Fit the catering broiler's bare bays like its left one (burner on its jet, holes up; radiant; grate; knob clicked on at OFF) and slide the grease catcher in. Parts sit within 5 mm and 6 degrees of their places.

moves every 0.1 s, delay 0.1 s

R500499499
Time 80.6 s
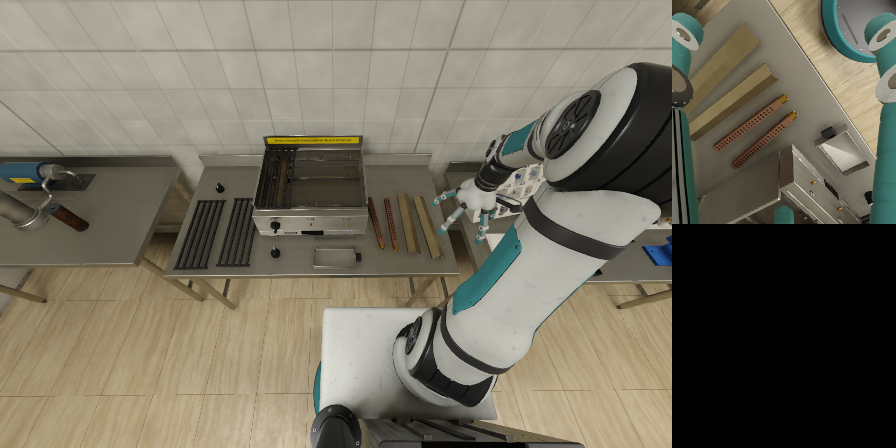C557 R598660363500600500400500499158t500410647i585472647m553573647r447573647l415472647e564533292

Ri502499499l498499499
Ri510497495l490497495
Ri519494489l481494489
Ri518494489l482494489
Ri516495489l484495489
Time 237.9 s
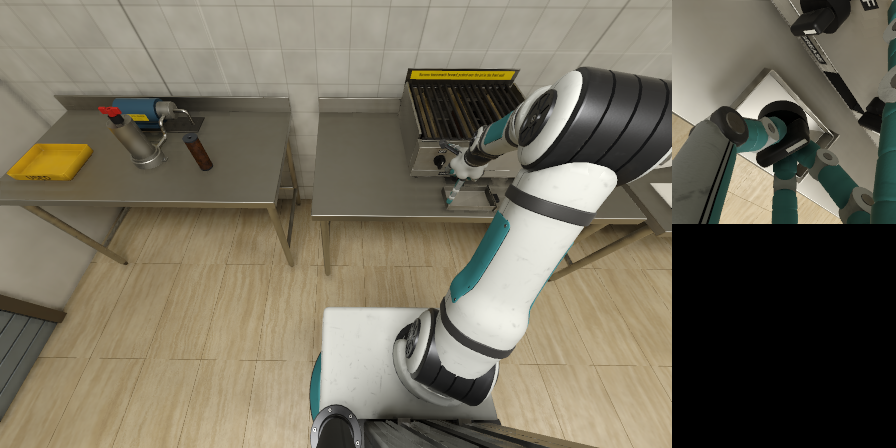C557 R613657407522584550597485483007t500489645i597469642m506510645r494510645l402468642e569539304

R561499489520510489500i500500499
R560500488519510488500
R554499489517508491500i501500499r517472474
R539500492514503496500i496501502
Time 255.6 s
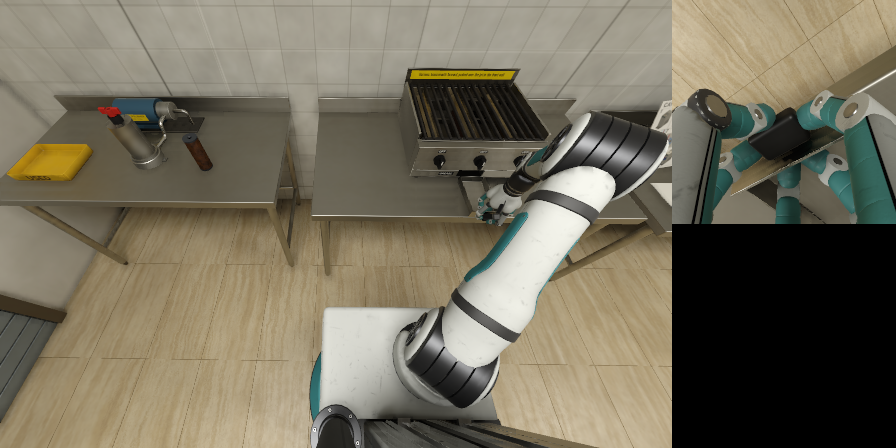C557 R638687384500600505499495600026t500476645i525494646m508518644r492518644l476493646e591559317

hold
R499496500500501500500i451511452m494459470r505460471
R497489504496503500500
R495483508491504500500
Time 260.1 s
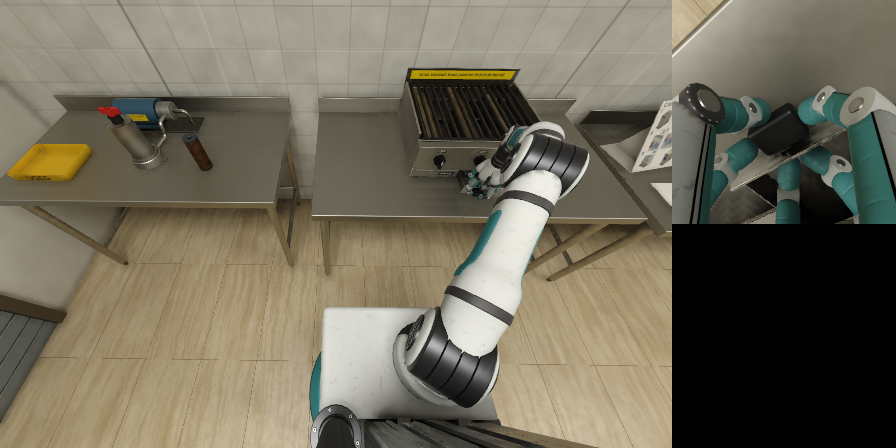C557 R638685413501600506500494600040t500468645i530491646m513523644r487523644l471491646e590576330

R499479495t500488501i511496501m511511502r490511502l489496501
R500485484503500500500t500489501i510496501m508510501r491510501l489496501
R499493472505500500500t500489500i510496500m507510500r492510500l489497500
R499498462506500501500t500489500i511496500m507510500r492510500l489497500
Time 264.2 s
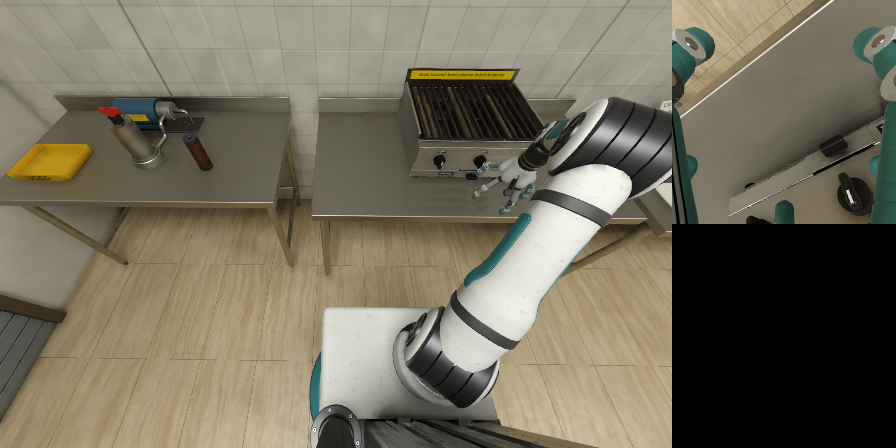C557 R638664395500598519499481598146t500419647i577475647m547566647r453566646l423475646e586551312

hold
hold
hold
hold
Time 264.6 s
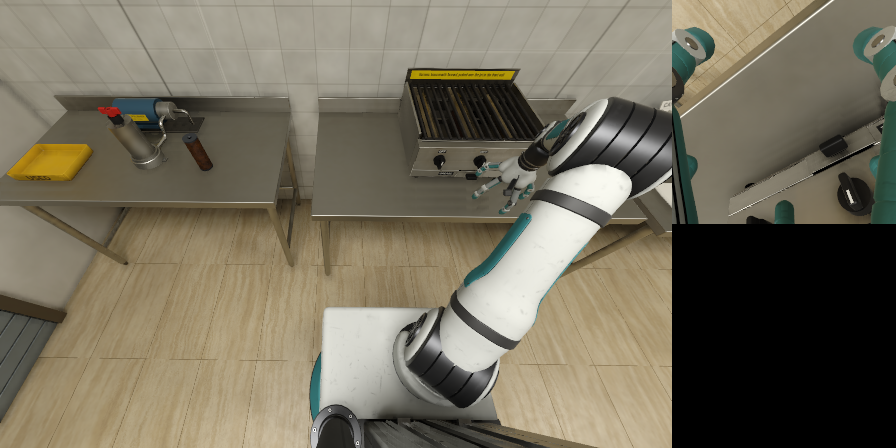C557 R638664395500598519499481598146t500419647i577475647m547566647r453566646l423475646e586551312

hold
hold
hold
hold
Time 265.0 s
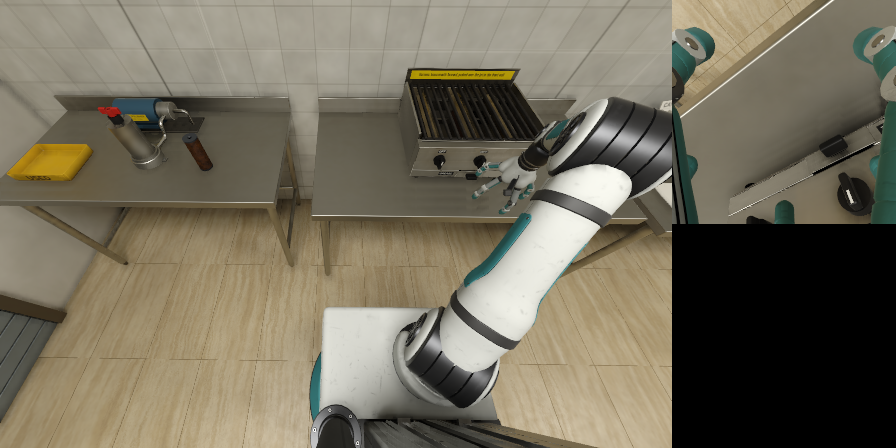C557 R638664395500598519499481598146t500419647i577475647m547566647r453566646l423475646e586551312

done
